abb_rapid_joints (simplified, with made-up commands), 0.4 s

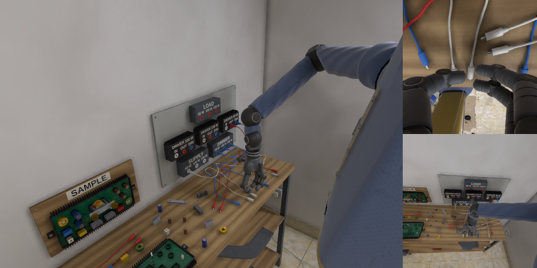R joints 91 55 -124 120 -58 -11 -111, 545 -315 33, -6 7 -100, -15 -99 -6, 13, tips 0 -18 158, 15 18 159, -15 17 160. Torso joints 835. Base. Camera 113 538 750, 60 -70 -40, -77 -63 -6
MoveAbsJ [90.6,55.2,-123.9,120.4,-58.3,-11.2,-111.2], v10, fine, tool0;
g_MoveTo 12.8;
Set_thumb [0.0,-18.1,158.2];
Set_index [15.2,17.7,159.5];
Set_middle [-15.2,16.7,159.7];
Set_torso [835.0];
Set_base [0.0,0.0,0.0];

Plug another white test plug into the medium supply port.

MoveAbsJ [88.1,54.3,-124.3,118.4,-56.1,-12.7,-112.4], v80, fine, tool0;
Set_thumb [0.0,-18.0,158.2];
Set_index [15.2,17.6,159.5];
Set_middle [-15.2,17.5,159.7];
